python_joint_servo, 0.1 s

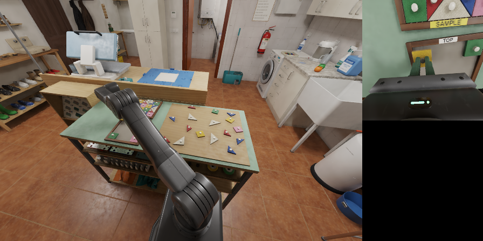R joints -55 72 25 0 83 58, 538 579 55, 0 0 -100, -4 -100 0, 12. Torso joints 478. Base. Head 11 42. Camera -86 20 666, 73 14 -67, 20 -98 0
arm.servo_j([-0.967, 1.263, 0.435, -0.001, 1.444, 1.005])
arm.gripper.move(0.012)
torso.move(0.478)
base.move(0.000, 0.000, 0.000)
head.move(0.197, 0.732)

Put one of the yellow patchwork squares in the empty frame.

arm.servo_j([-0.966, 1.271, 0.432, -0.001, 1.438, 1.004])
arm.gripper.move(0.000)
